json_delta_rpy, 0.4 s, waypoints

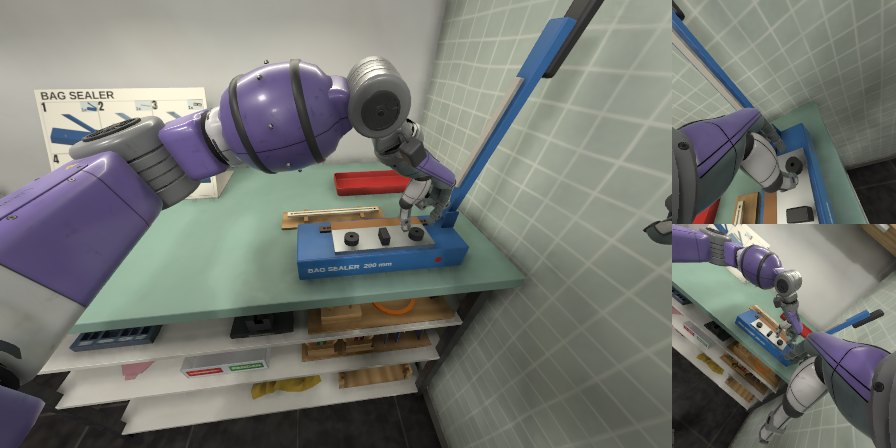R 338 -152 261, 0 0 -100, 80 60 -1, 96, tips 15 -12 123, 21 106 124, 4 106 125, -13 107 122. L 563 13 104, 0 0 -100, -68 73 0, 22, tips 15 -21 124, 15 -73 126, 7 -43 74, -10 -40 66. Base. Head 22 37. Camera 213 32 340, 74 30 -61, 37 -93 0

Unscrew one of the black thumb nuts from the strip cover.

{"right": {"position": {"x": 0.1, "y": 0.0, "z": 0.0}, "thumb": {"thumb_x": -0.1, "thumb_y": 0.0, "thumb_z": 0.0}}, "left": {"position": {"x": -0.7, "y": -0.5, "z": -18.3}, "rotation": {"roll": 0.0, "pitch": 0.0, "yaw": -11.0}, "grip": 0.17, "thumb": {"thumb_x": 1.0, "thumb_y": -5.0, "thumb_z": -1.0}, "index": {"index_x": 1.0, "index_y": 6.0, "index_z": -1.0}, "middle": {"middle_x": 0.0, "middle_y": 0.0, "middle_z": -1.0}, "ring": {"ring_x": 0.1, "ring_y": 0.0, "ring_z": -0.1}}}
